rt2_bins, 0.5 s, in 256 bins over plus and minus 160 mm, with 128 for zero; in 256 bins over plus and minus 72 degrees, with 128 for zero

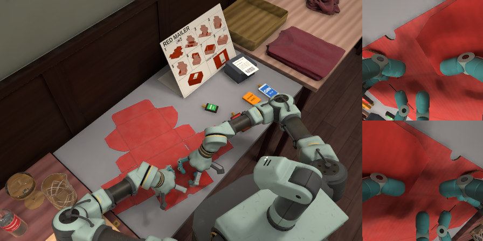R 397 9 27, 1 46 -89, 0 89 46, 45, tips 0 -32 134, 26 15 133, -26 15 133. L 397 76 27, 0 -47 -88, 0 88 -47, 45, tips 0 31 134, 26 -15 132, -26 -15 132. Base. Camera -65 337 1185, 50 -32 -81, -54 -84 0

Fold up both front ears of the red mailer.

0 136 115 169 119 129 128 176 128 129 127 128 128 128 128 128 128 137 141 169 137 128 128 175 128 128 128 128 128 128 128 128 128 128 128 128
